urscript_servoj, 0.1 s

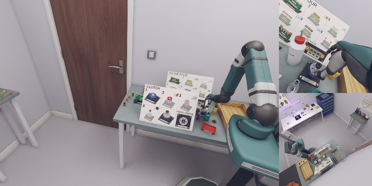R joints 71 43 134 -47 16, 233 -439 123, 23 -17 -96, 9 -98 19, 49, tips 16 3 123, 15 91 125, 6 43 74. Torso joints 766. Base. Camera 417 717 859, 29 -78 -55, -92 -38 6
servoj([1.2463, 0.7588, 2.3436, -0.8258, 0.2826])
rq_move(124)
set_thumb([0.016, 0.003, 0.123])
set_index([0.015, 0.091, 0.125])
set_middle([0.006, 0.043, 0.074])
set_torso([0.766])
set_base([0.000, 0.000, 0.0000])

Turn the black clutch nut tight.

servoj([1.2382, 0.6558, 2.4179, -0.8474, 0.1437])
rq_move(116)
set_thumb([0.015, 0.001, 0.124])
set_index([0.015, 0.094, 0.125])
set_middle([0.006, 0.043, 0.073])
set_base([0.000, 0.000, 0.0005])
